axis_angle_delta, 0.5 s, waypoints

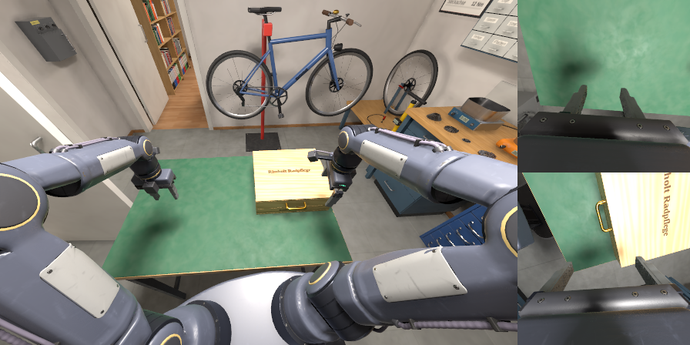R 349 -319 1122, 10 -1 -99, 94 -31 10, 110. L 467 240 1073, 0 1 -100, -15 -99 -1, 58. Base. Head -12 48. Camera 49 -17 1598, 65 -14 -74, -21 -98 0

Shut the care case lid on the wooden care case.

done
